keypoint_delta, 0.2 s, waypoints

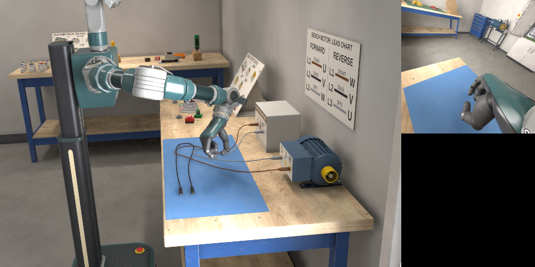R 42 571 1379, 20 94 -28, -80 -1 -60, 7, tips 18 31 106, 18 63 108, 6 43 74, -10 40 66, -21 39 59. Base. Camera 1502, -1 33 94, 100 4 0

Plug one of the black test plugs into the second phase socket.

R442520515484501483468501495t500500500i501500500m500500500r500500500l500500500 B500500500
